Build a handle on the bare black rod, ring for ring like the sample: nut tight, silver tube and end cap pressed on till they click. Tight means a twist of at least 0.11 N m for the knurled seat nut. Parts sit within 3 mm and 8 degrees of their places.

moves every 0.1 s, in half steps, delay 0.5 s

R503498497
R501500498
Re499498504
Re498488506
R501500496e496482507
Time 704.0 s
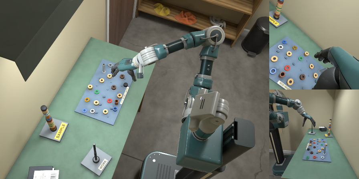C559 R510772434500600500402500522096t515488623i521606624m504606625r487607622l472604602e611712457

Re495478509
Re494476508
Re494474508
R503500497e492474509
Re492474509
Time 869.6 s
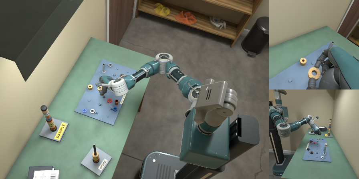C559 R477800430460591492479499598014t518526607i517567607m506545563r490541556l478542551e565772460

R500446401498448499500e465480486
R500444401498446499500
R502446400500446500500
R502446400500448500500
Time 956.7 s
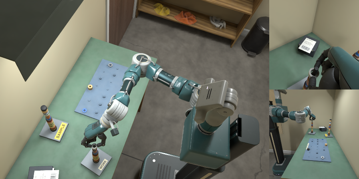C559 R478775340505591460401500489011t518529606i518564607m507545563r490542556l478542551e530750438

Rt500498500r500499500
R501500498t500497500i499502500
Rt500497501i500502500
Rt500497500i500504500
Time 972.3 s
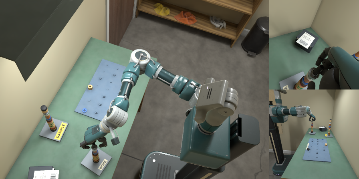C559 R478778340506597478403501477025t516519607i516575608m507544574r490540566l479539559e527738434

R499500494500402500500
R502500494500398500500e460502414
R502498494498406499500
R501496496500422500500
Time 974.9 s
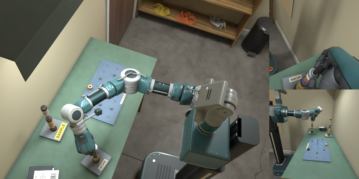C559 R478778340523597507529500404012t517527605i518565607m507544572r490540564l479539558e517746411

R503502500500536500500m500500497r500501497l500501498
R503502500500566500500
R503502503500590500500t500507497m500501498l500501499
R503502503500604503500m500501498r499501499l500501499e541480591
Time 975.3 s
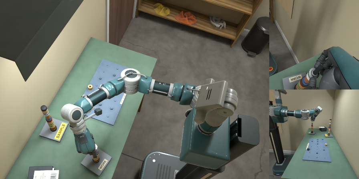C559 R478778340523597507529500404012t517528606i517565608m507544568r490540561l479539555e517746411

R504502501500602503500e541458581
R504502501499594502500
R503502500497588500500r500501499l500501499
R504502498499584502500e515470520
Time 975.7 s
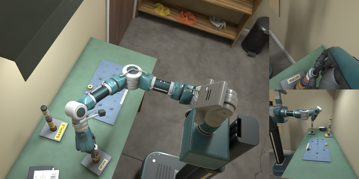C559 R478778340524597502505501400012t517528606i518565608m507544565r490541558l479540552e519746419

R504502498499584502500e503484503
R505500497500586500500
R505500497502592501500
R504500495502596501500
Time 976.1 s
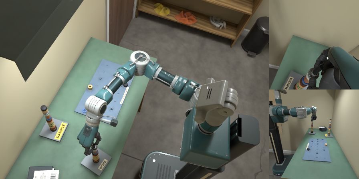C559 R478778340519597487439501421012t517528606i518565608m507545563r490541557l478541551e527739434

R504500495502604501500
R502500494502612501500e456480400
R502500494502616501500e460468383
R502500494502616501500e473438376
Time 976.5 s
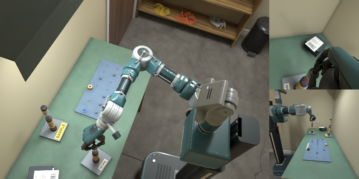C559 R478778340508597477405501470012t517528606i518565608m507545563r490542556l478542551e529734436

R501500496503604503500e483448387
R500498497503586503500
R500498497503552500500
R500500497501520498500
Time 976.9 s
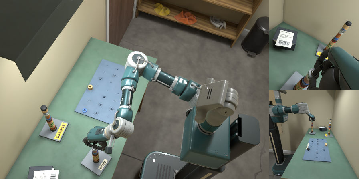C559 R478778340491597478409501542012t517528606i518565608m507545563r490542556l478542551e521730421

hold
hold
R501500498500500500500
hold
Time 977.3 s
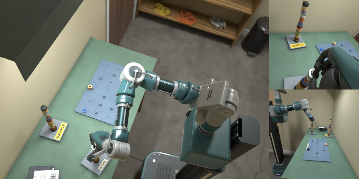C559 R478778340477597491461500592012t516528606i518565608m507545563r490542556l478542551e516722400

hold
hold
R500500497501498498500t502506497i501492496r500501500
R498500499501494498500t501503499i500497499
R498500499500488500500t500499500i500501500r500499500e502494507
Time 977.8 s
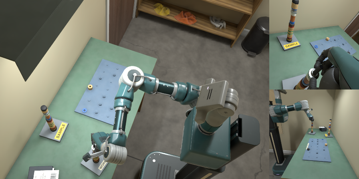C559 R478778340477597493469499595012t516528606i518565608m507545563r490542556l478542551e516723397

R498500499500480500500r500499500e507478514
R498502499500458497500t500498500i500502500e513466534
R500502500500432497500t500497500i500503500
R503500503500408497500t500496500i500504500
R503500503498394499500m500500501
R502498501498388499500t500499500m500499505r500499504l500499501
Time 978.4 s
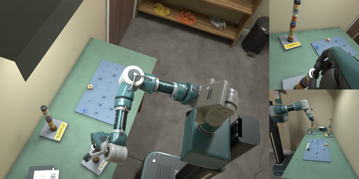C559 R478778340477597492466499594012t516528607i517565608m507545563r490542556l478542551e516722398

R501498498500388500500i499501500m500500506l501498505
R500498497500394500500t501501500m500500506r500499507l501497505
R500500497498402499500m499500506l501498506e531528565
R500500497498410499500r500500504
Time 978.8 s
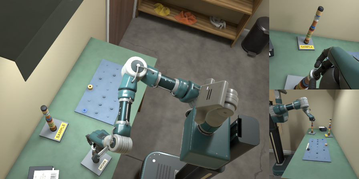C559 R478778339484597483428500570017t516524606i518568608m507545563r490542556l478542550e519717409

R500500497497416500500m500499503r500500502l500500503
R498498496497420500500r500500502
R498498496498420499500m500500501
R499500494498418499500l500500501e478586479
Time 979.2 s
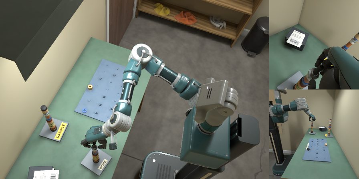C559 R478778340501597477400501499019t516523606i517570608m507544569r490540561l479540555e527723430

R501500493498414499500e471594460
R501502496500406497500
R501500496501396498500t500502500i500497500
R502498494500398500500t501505500i501495500
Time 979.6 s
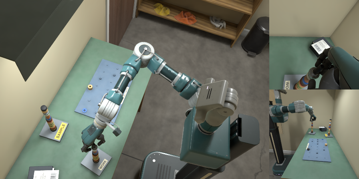C559 R478778340514597482419501441018t517524606i517570608m506543574r490540565l479539559e530729436

R502498494500414500500i501495500
R503498497500448500500i501495500
R503500500502486501500t499498499i500499499
R502500501502528501500t499502498i500496498m500500498r500500499l501500499
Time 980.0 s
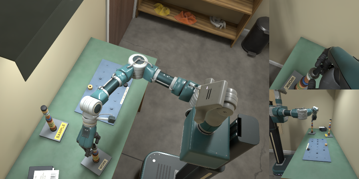C559 R478778340524597493469501405018t517524606i517570608m506544574r490540566l478539560e524744428

R502500501502562501500m500500497r500500497l501500497e523500566
R502500504502588501500t500503499m500500497
R503500503502604501500t501504499i501495498m500500497r500500497e544482597
R503502503500602503500i501494498m500500497r500500497l500501498e542460584
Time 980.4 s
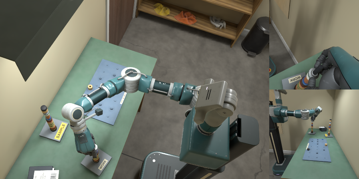C559 R478778340524597506527499404012t518527607i518566608m506544574r490540566l478539560e517746412

R504500501499592502500t501504499i501493498m500500497
R504500501499586502500t500505498i501492497m500500497r500501498l500501498
R506502499499584502500m500500497r500501498l500501498
R504502498502584501500t500506497i501491496r500501498l500501498e503480503
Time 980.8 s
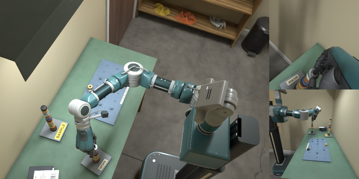C559 R478778340524597498490501400012t517528606i517565608m506544571r490540563l479539557e521745423

R504500498502584501500i502490496m500501498r500501498l500501498
R504500498502590501500t501507498m500501498r499501498l500501498
R505500497500596503500m500501498r499501498
R504500495500604503500
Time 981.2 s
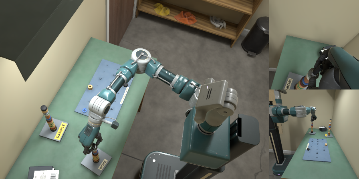C559 R478778340518597483430501429011t517528606i517565608m506544568r490540561l479540555e528737436

R504500495502612501500e456478403
R502500494502616501500
R502500494503616503500e468456377
R502500494503606503500e481444382
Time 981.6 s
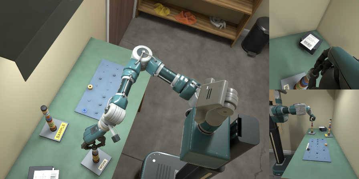C559 R478778340505597477402501483012t517528606i518565608m506545565r490542558l478541552e528732434

R499498494503592503500
R500498497502558501500t501507497m500500499r500501499l500500499
R500500497502524501500e496502473
hold
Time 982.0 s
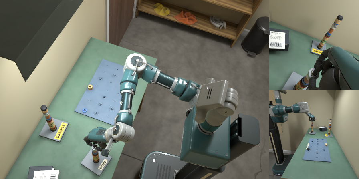C559 R478778340485597481424501565012t517528606i518565608m506545563r490542557l478542552e518726410

hold
Rt501506497i501492496
R498500499501496498500t501503499i501496498
R498500499500490500500t500499500i500501500e504488508
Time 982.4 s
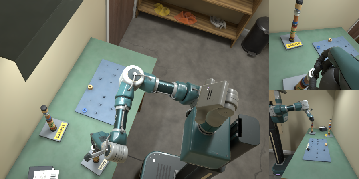C559 R478778340477597492467500594012t517528607i518565608m506545563r490542557l478542551e516723398

R498500499500480500500e508472515
R498500499500456500500t500498500i500502500e513466534
R500500500501432498500t500497500i500503500
R502500504501410498500t499496500i499504500
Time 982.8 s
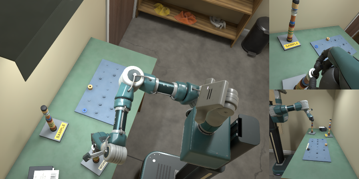C559 R478778340477597493469500595012t517528606i517565608m506545563r490543556l478542551e516723397

R500500503498394499500t500498500m500499504r500498503l501499503
R502500501498386499500m500498507r500497504l500499503
R501500498498388499500m500499508r500498507l501498506
R501498498500396500500i500500499m500500506l500499504
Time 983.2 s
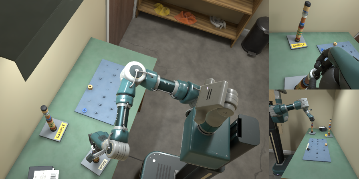C559 R478778339480597488448500585014t517526606i518567608m506545563r490543556l478542551e517718401

R500498497499404502500m500500505r500500504l500500503e531528565
R498498496497410500500l500500502
R497500497498416499500r500500502
R497498497498420499500r500500502
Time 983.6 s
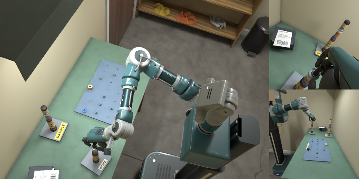C559 R478779340495597478403501526018t516524606i517570608m506543568r490541559l478541553e523719421

R498500496498422499500l501500501
R499500494498420499500e478586479
R501500493498418499500e471600460
R501502496498408499500
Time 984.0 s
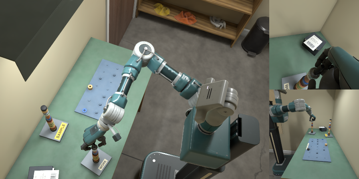C559 R479778340510597479409501459018t516524606i517570607m506543574r490540564l478540558e529725435

R503500497500396500500t501502500i500499500l500499501
R502498494500398500500t501505500i501495500
R502498494500412500500
R503498497500444500500i500495500
